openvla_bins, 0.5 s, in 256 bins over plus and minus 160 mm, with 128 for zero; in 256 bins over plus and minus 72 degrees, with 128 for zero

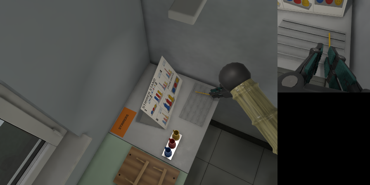R 503 7 1475, -49 18 85, 49 -75 44, 15. Base. Camera 1467, -13 -45 -88

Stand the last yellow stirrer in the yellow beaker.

137 119 143 139 124 108 34 128 128 128
